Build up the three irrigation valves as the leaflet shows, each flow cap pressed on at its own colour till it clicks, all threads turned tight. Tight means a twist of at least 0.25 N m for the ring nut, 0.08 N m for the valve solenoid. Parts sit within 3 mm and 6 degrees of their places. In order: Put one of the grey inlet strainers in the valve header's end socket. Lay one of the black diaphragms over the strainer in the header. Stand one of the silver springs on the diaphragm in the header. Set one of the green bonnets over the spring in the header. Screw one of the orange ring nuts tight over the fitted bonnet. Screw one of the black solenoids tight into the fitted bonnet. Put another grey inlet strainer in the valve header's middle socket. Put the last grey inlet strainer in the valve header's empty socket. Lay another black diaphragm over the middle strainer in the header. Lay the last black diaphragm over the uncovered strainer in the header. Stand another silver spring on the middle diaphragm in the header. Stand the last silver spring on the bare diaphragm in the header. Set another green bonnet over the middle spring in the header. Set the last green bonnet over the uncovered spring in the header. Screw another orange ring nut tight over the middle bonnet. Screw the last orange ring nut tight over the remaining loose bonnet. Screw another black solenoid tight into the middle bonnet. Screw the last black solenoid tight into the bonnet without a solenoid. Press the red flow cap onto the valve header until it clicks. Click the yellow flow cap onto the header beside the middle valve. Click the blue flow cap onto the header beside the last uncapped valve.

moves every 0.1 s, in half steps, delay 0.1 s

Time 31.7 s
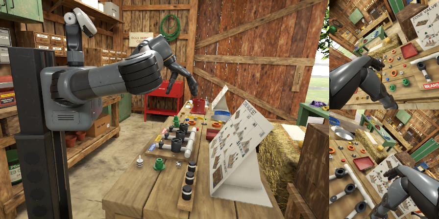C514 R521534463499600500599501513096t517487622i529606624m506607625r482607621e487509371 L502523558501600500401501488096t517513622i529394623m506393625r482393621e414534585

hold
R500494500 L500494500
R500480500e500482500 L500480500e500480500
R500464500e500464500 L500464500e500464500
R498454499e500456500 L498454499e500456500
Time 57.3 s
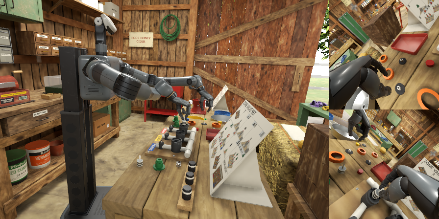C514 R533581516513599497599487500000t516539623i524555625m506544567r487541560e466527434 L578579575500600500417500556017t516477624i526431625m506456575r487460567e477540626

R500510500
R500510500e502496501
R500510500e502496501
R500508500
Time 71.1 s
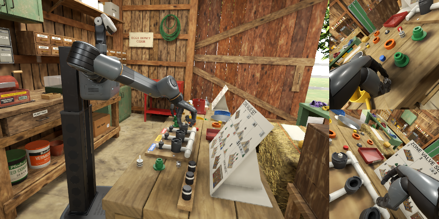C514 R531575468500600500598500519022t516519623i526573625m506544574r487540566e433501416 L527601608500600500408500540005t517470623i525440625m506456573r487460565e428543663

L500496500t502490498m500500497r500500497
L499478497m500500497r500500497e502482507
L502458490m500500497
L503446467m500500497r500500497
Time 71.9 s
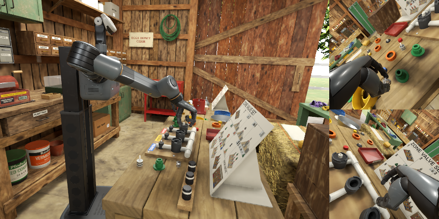C514 R530575468500600500598500519022t516519623i526573625m506544574r487540566e433501416 L528587593500600500409500540005t516469623i525441624m506456566r487459558e438544659

L506482400m500499498r500499499
L506484400
L505484398
L507484398499500497500e562518442
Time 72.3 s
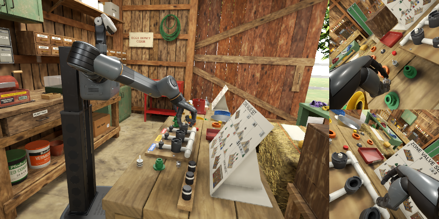C514 R531575468500600500598500519022t516519623i526573625m506544574r487540566e433501416 L530583571499600500409499540005t516469623i525441624m506455564r487458557e452551647

L506484400
L505484400
L505484398
L507484398
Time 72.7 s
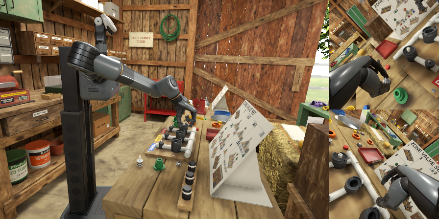C514 R531575468500600500598500519022t516519623i526573625m506544574r487540566e433501416 L532579548500600500408500540005t516469623i525441624m506455564r487458557e465554632

L507484398
L506486402
L506488408e536486426
L504502431t504490497
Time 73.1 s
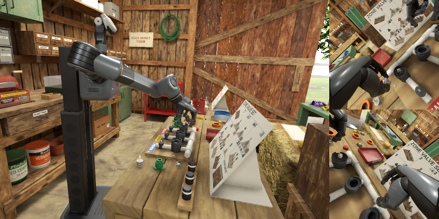C514 R531575467500600500598500519022t516519623i526573625m506544574r487540566e433501416 L533576526500600500408500540005t516469623i525441624m506455564r487458557e475552614

L502516458
L501514481
hold
hold
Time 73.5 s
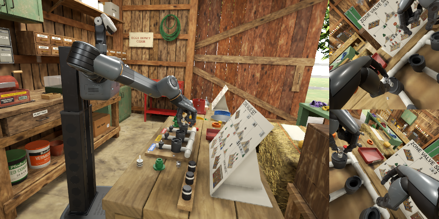C514 R531575467500600500598500519022t516519623i526573625m506544574r487540566e433500416 L534578517500600500408500540005t517469623i525440624m506455564r487458557e476552609

hold
L501500503
L505504504498500510500
L507508505496500522500
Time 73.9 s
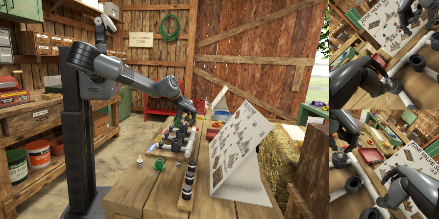C514 R531575468500600500598500519022t516519623i526573625m506544574r487540566e433500416 L534578518499600499409499540005t517469623i525440624m506455564r487458557e476552609

L506508502496500518500
L504508501
L500508500
L497508501
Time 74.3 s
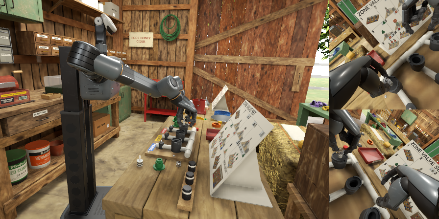C514 R531575468500600500598500519022t516519623i526573625m506544574r487540566e433500416 L535580518489599497409491541005t517469623i525440624m506455564r487458557e476552608

L498510499
L500510500
L500510500
L500510500
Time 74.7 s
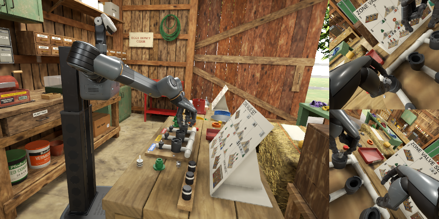C514 R531575468500600500598500519022t516519623i526573625m506544574r487540566e433500416 L535583518489599497409491541005t517469623i525440624m506455564r487458557e475553609

L500510500
L499510502
L499510502
L500508500
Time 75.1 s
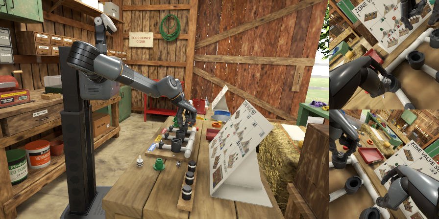C514 R531575468500600500598500519022t516519623i526573625m506544574r487540566e433500416 L535585518489599497409491541005t517469623i525440624m506455564r487458557e475554609

L500508500
L500500500
hold
hold
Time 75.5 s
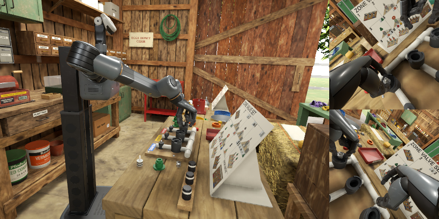C514 R530575468500600500598500519022t516519623i526573625m506544574r487540566e433500416 L535585518489599497409491541005t517470623i525441624m506455564r487458557e475554608

hold
hold
hold
Lt501490498
Rt501498501i500504501m500500503
